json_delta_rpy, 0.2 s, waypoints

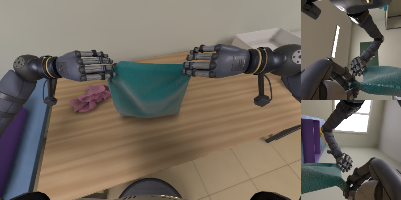R 429 -112 1163, 56 71 -43, -59 70 39, 0, tips 18 43 123, 22 59 127, 4 54 125, -12 49 122, -28 51 109. L 437 121 1146, 45 -84 -30, 68 54 -50, 0, tips 19 -45 122, 24 -61 127, 4 -55 125, -13 -51 122, -28 -53 109. Base. Head 0 53. Camera 125 0 1412, 61 0 -80, 0 -100 0

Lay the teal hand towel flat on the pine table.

{"right": {"position": {"x": -16.6, "y": -0.4, "z": -14.9}, "rotation": {"roll": -0.3, "pitch": 0.6, "yaw": -0.4}, "thumb": {"thumb_x": 0.9, "thumb_y": 25.9, "thumb_z": -13.2}, "index": {"index_x": -2.1, "index_y": -20.2, "index_z": -8.6}, "middle": {"middle_x": 0.0, "middle_y": -7.7, "middle_z": -4.5}, "ring": {"ring_x": 0.0, "ring_y": -0.1, "ring_z": 0.0}, "little": {"little_x": 0.1, "little_y": 0.0, "little_z": 0.0}}, "left": {"position": {"x": -18.6, "y": -0.3, "z": -15.8}, "rotation": {"roll": 0.8, "pitch": 0.7, "yaw": 1.0}, "thumb": {"thumb_x": -0.2, "thumb_y": -22.2, "thumb_z": -12.0}, "index": {"index_x": -4.2, "index_y": 20.6, "index_z": -8.1}, "middle": {"middle_x": 0.7, "middle_y": 7.2, "middle_z": -3.5}, "ring": {"ring_x": 0.0, "ring_y": 0.1, "ring_z": 0.0}, "little": {"little_x": 0.1, "little_y": 0.0, "little_z": 0.0}}, "head": {"pan": 0.0, "tilt": 0.1}}
